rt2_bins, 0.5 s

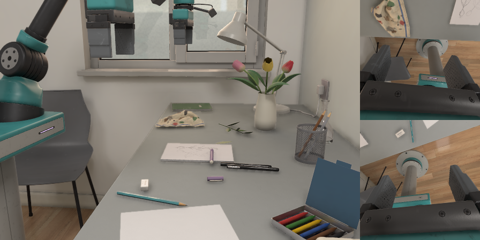R 601 -244 328, 0 0 -100, 0 -100 0, 94. L 601 317 335, 0 0 -100, 0 -100 0, 94. Camera 887 -844 353, -24 94 -25, 97 25 -1

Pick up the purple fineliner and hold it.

0 133 136 120 128 128 141 142 137 121 113 128 128 135 137
